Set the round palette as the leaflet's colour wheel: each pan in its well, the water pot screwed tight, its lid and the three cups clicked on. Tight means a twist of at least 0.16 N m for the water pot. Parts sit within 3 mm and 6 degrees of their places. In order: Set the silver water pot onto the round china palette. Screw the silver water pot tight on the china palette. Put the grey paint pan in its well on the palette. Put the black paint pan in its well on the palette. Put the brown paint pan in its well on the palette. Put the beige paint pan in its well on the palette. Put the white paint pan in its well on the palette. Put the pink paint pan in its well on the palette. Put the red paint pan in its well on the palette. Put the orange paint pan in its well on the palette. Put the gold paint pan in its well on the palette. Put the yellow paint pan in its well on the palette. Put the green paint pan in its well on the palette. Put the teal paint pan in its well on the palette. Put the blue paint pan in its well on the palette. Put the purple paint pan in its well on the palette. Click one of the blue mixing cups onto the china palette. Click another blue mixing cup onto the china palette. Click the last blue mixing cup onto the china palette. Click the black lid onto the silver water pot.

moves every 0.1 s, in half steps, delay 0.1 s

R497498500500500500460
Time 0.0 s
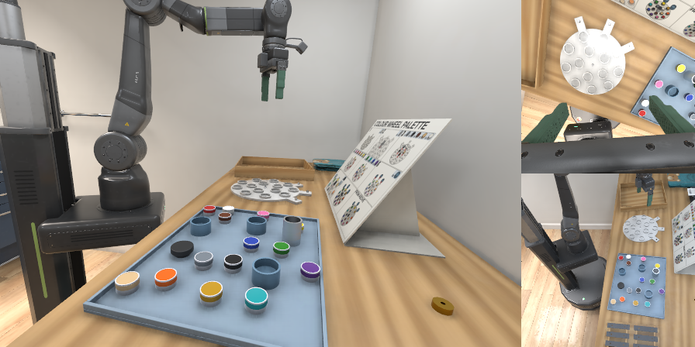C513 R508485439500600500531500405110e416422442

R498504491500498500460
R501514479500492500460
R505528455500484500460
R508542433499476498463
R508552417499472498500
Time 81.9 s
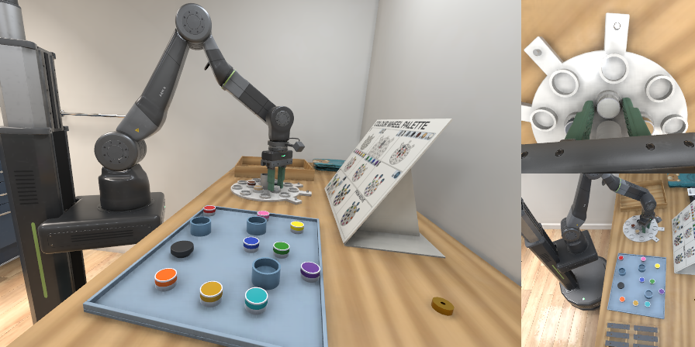C513 R516557445500600500432500427039e448436449

R498472494
R493462472
R485464436500502500500
R480474406500504500500
R476486396500504500500
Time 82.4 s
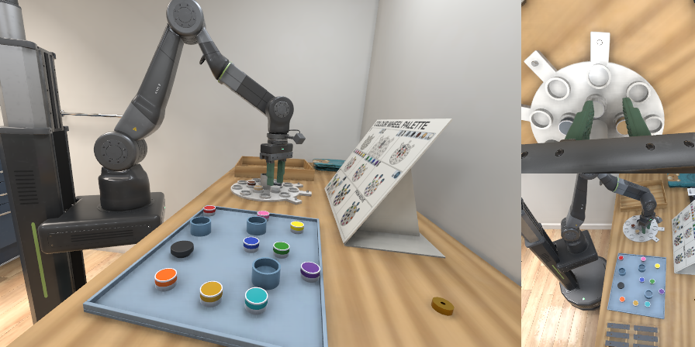C513 R513550430500600501430501428039e443432443

R474496393498504501500
R474498393
R474500393499504498500
R476500392499504498500
R475504397498504501500
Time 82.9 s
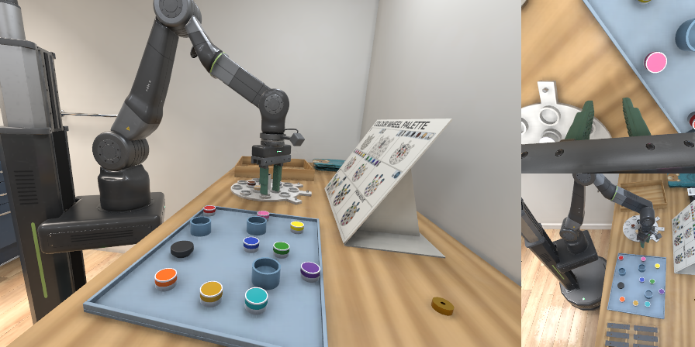C513 R508549404501600501428501430039e442432431

R478510408498504501500
R484516431
R490522462
R494518487
R499508498
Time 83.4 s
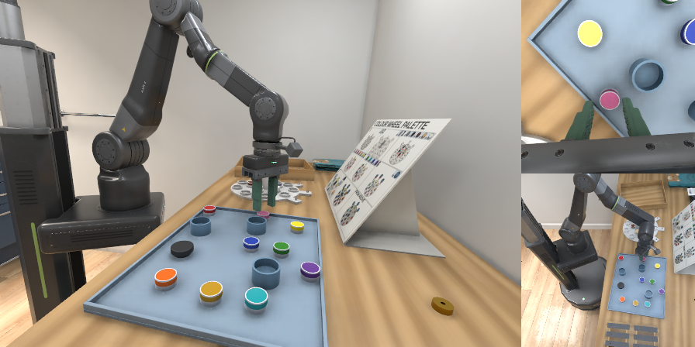C513 R505554388500600500427500432039e445434423

R498500501
hold
hold
R498508501
R498516501
R496518501
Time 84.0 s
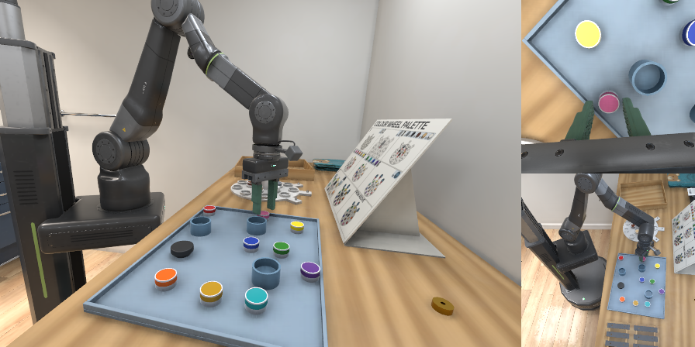C513 R505557388500600500427500432039e446435423

R496514501
R497508502
R498502501
hold
hold
R498498501500500500461
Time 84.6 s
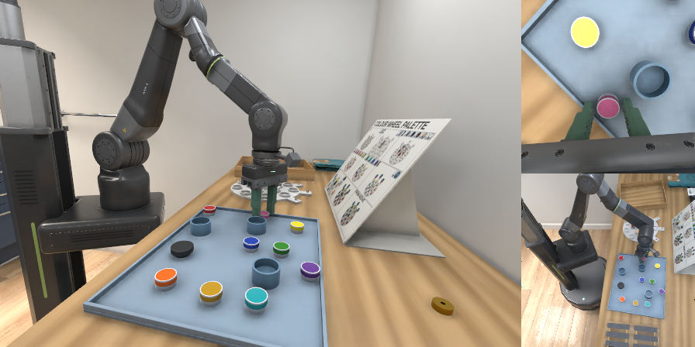C513 R505558388500600500427500432039e447436422

hold
hold
hold
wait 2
R498496501
R498480501
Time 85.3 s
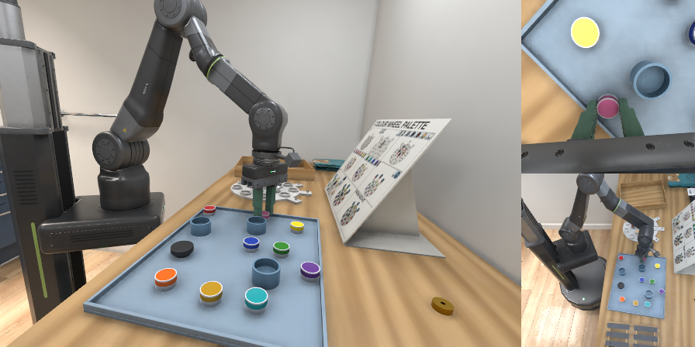C513 R505558388500600500427500432029e447436422

R498462501
R497456502
R497464502
R498478501
hold
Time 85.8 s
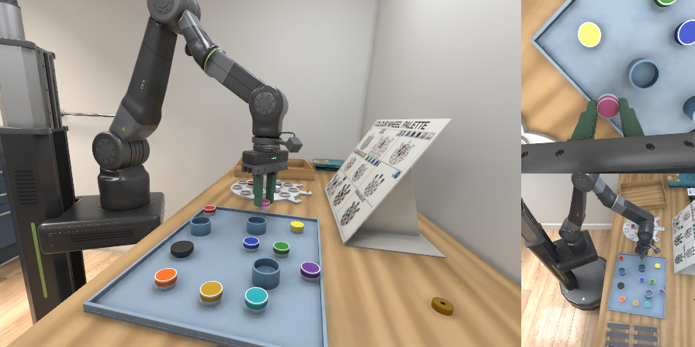C513 R505550388500600500427500432029e442433424

hold
hold
R494490515
R488482533500502500500
R477482564
R470490590500502500500
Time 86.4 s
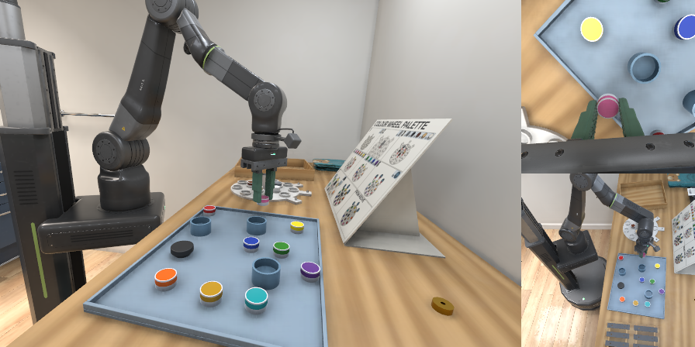C513 R503548393500600500426500432029e438430428

R465496604
R464498605502502499500
R464500605502504499500
R464500605
R465498604
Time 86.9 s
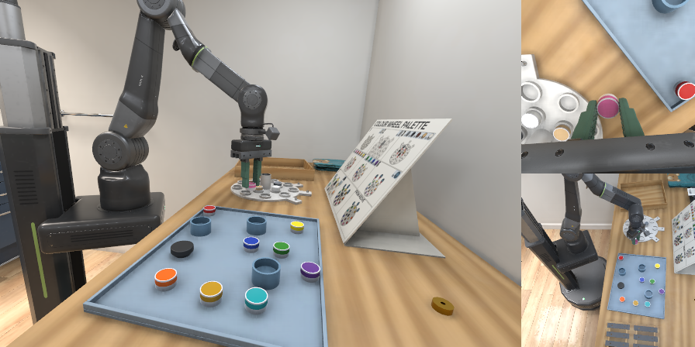C513 R494547420500600499425500434029e427425439

R465498604501502502500
R465502601
R469504593503502500500
R476510570502502499500
R483518546
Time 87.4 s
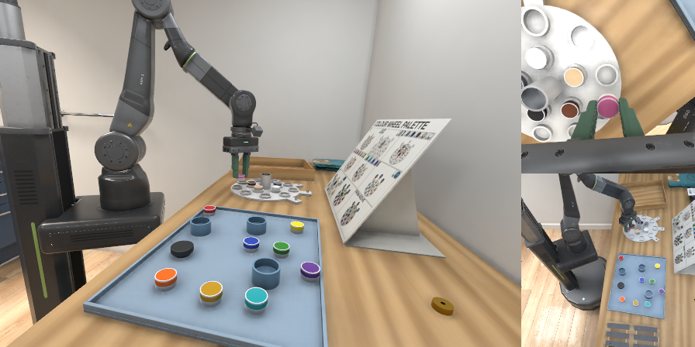C513 R485548446500600500424500435029e419423446

R493528523
R498532507
R500528500
R500520500
R500516500
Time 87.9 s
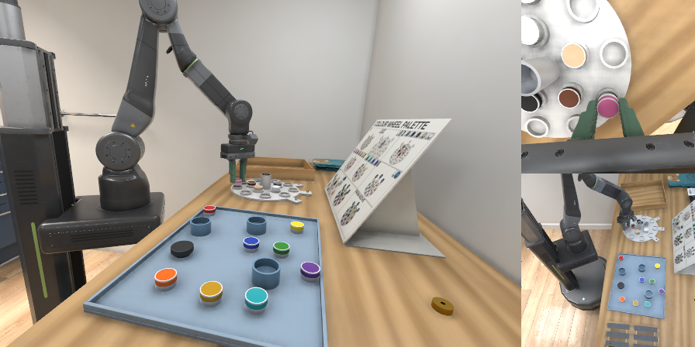C513 R483555450500600500424500436029e425425449

R500514500
hold
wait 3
R497502500500500500515
R497502500500500500510
hold
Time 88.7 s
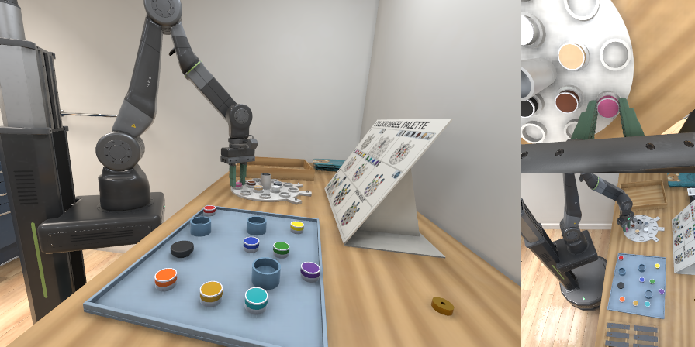C513 R483557450500600500424500435029e426426449

hold
R500500500
hold
R499488498
R498472494
R493462472
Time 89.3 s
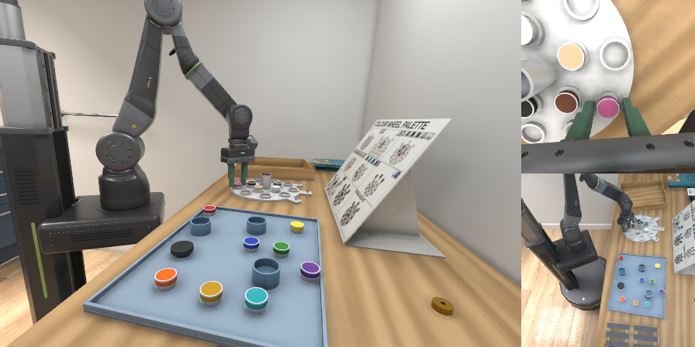C513 R483556450500600500424500435039e424425448

R485466436
R477476406500498500500
R472488394
R471496393500498500500
R471498393498496501500
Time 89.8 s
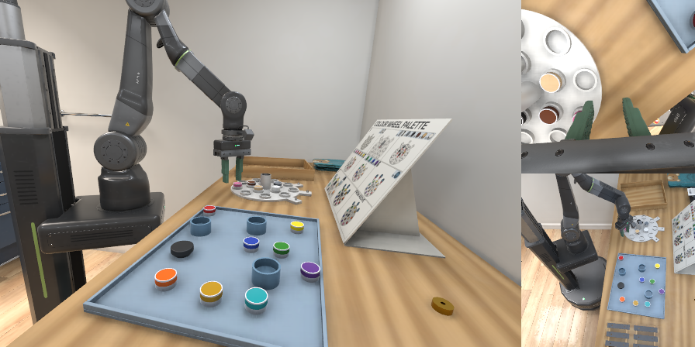C513 R479549430500600501424501435039e417422440

R473500391
R473500391497498500500
R475506397497498500500
R477512406
R481518428498498501500
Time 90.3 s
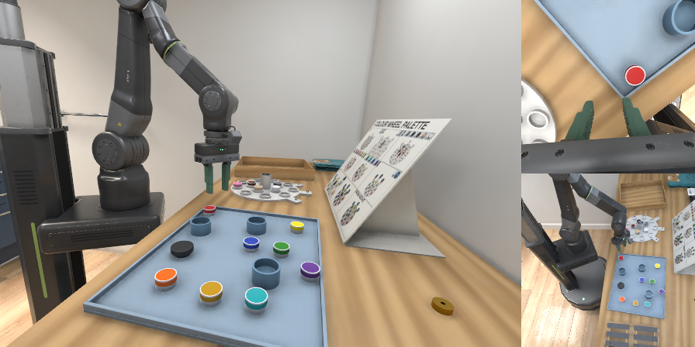C513 R472550399500600500426501433039e418423431

R488522459
R495520484
hold
hold
hold
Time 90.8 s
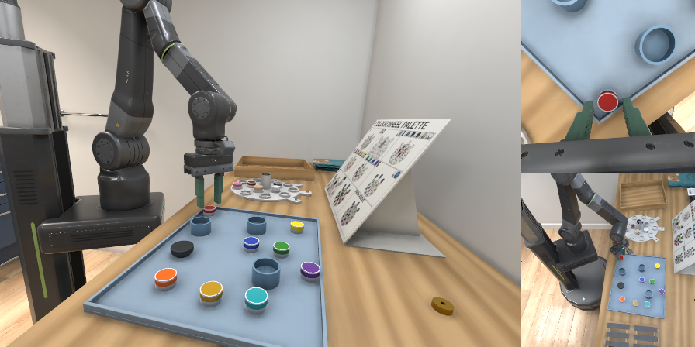C513 R470554394500600500426500432039e422424428

R501508502
R501518502
R498520501
R498516501
hold
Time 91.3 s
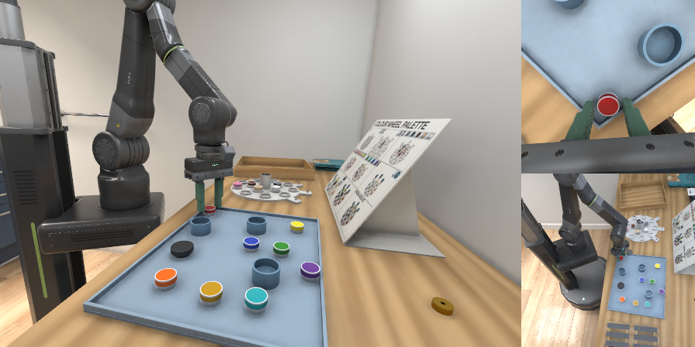C513 R470558394500600500426500432039e426425427

R500502500
hold
hold
R500500503500500500461
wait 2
R500498500
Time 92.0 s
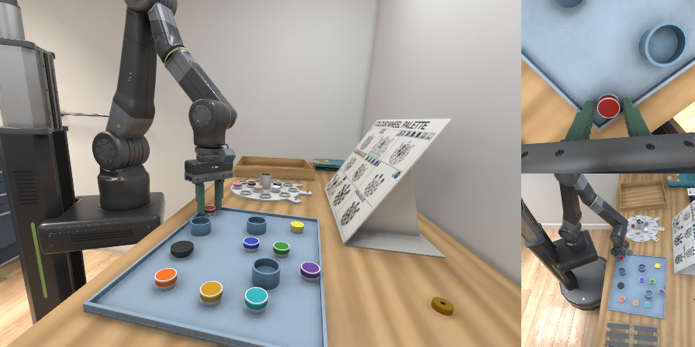C513 R470558394500600500426500432029e426426427

hold
hold
R498496501
R498482501
R498468501
R498464501
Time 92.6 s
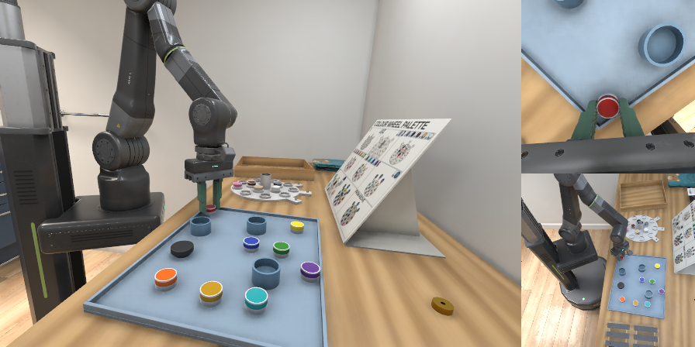C513 R471556394500600500426500432029e423425428

R498470501
R498482501
hold
hold
hold
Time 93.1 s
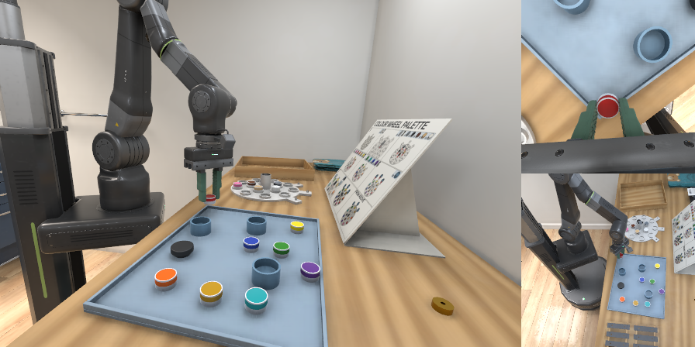C513 R470551394500600500426500432029e420424429

hold
R504488512499496498500
R511480527499492498500
R524480553500482500500
R537488575501474502500
R545494589502470499500
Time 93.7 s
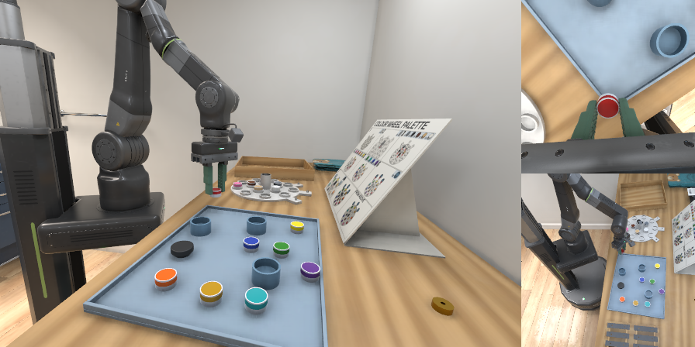C513 R475547404500600499435499424029e417423433

R546498591502468499500
R546498591502468499500
R546500591500470500500
R543504586500472500500
R537508575503474500500
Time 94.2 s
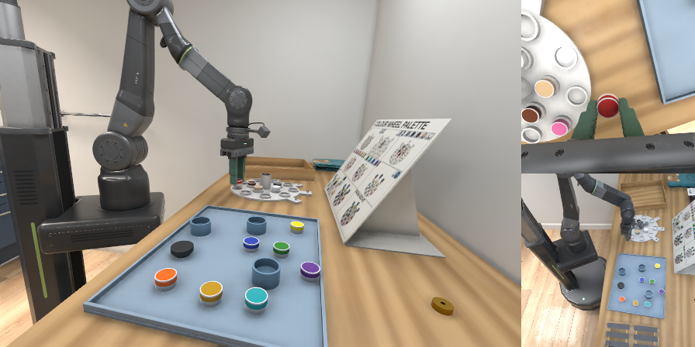C513 R488548430500600499461499408029e422424440

R525514551503482500500
R512522528502490499500
R504528512
R501528504500498500500
R500524500
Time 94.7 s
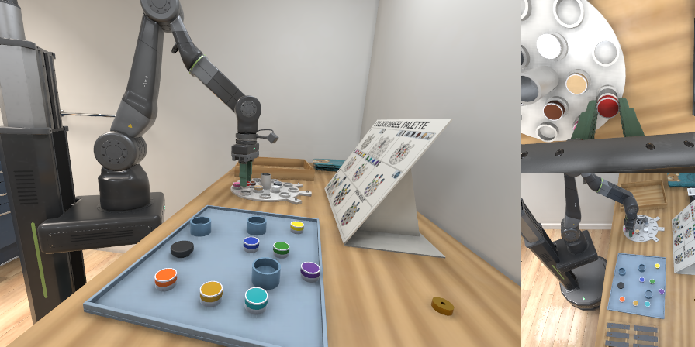C513 R491553435500600500467500406029e429426443

R499520498
R497514500
R498512501
hold
hold
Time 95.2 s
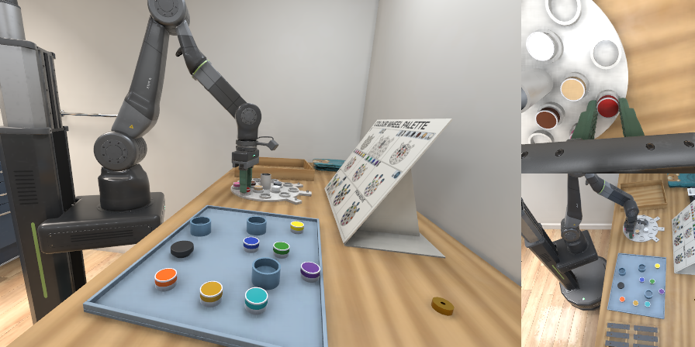C513 R491557435500600500467500405029e433427444

hold
R499500498500500500515
R499500498500500500510
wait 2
R498500501
hold
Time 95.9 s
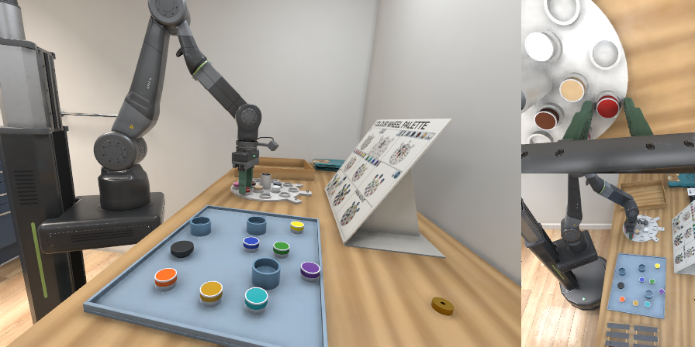C513 R491557435500600500467500405039e433427444

R497490500
R498474497
R494464477
R487464442
R479472412500502500500
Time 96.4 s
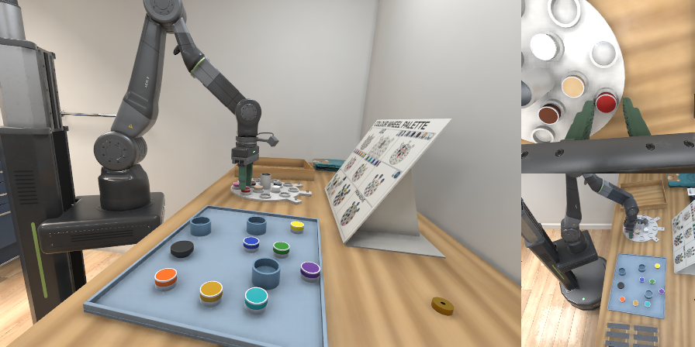C513 R490552432500600500467500405039e427425441

R476484399
R475496397
R475500397
R475500397500502500500
R476500396
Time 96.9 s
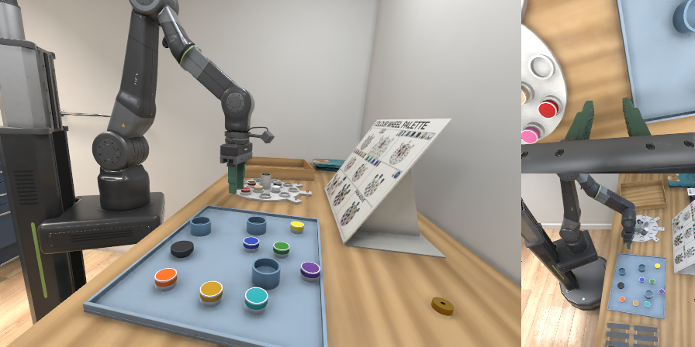C513 R485549405500600501466501406039e426425431

R475500395497502500500
R474500396
R475498397
R475500397
R476500396498502501500
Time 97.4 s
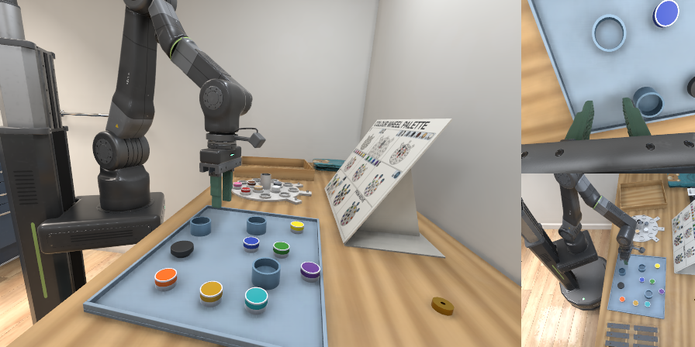C513 R479549378501600501465501406039e428427420

R476500396
R476500396
R475500397
R475500397497502500500
R475500400
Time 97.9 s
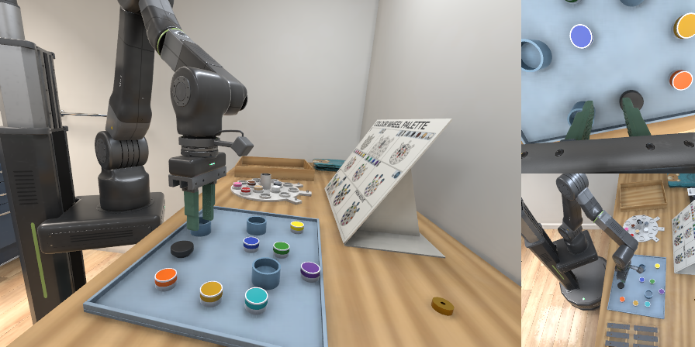C513 R473549350500600501464501407039e431432405

R477504406
R480510414500502500500
R485518436
R490522465
R496516488
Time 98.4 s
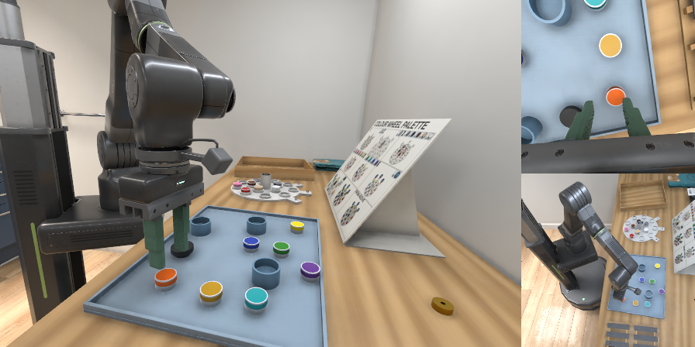C513 R468553328500600501463501407039e433439392

R499506498
hold
hold
R500508503
R500518503
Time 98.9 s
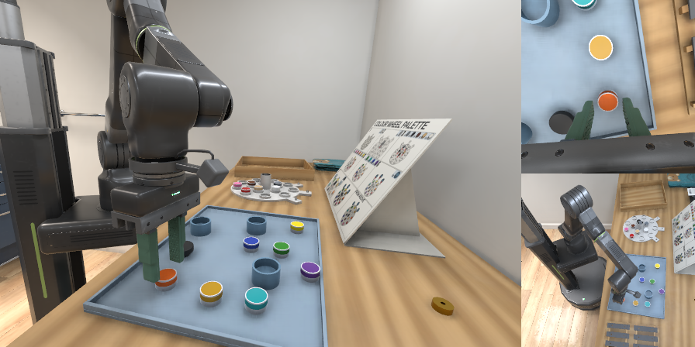C513 R468555327500600500463500407039e433439392

R500520503
R500516500
hold
R498502501
hold
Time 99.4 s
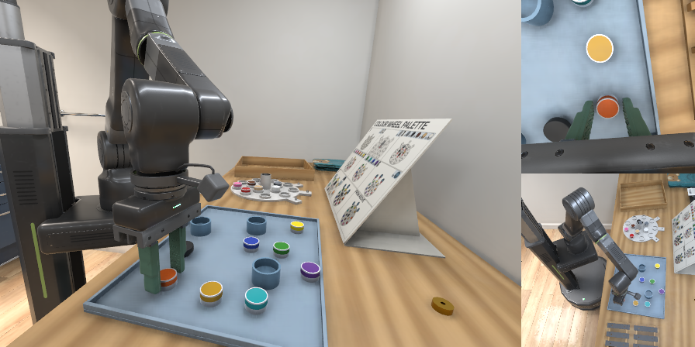C513 R468558327500600500463500407039e435441390

hold
R500498503500500500461
hold
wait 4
R498496501
R498482501
